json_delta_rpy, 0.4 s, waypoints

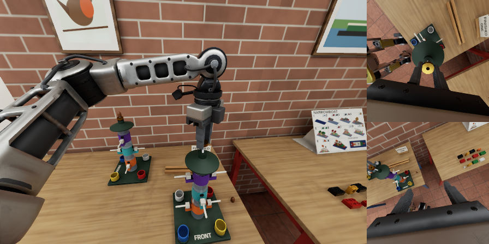R 342 -267 518, 54 20 -82, 35 -94 0, 79. L 426 101 372, 0 0 -100, 96 -28 0, 27. Base. Camera 125 36 581, 83 36 -43, 40 -92 0

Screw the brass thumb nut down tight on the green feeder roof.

{"right": {"position": {"x": 0.2, "y": 0.2, "z": 0.3}}, "left": {"position": {"x": 0.3, "y": 0.1, "z": -8.3}, "rotation": {"roll": 0.1, "pitch": 0.0, "yaw": 0.0}, "grip": 0.16}, "base": {"forward": -0.1, "left": 0.0, "turn_left": 0.0}}
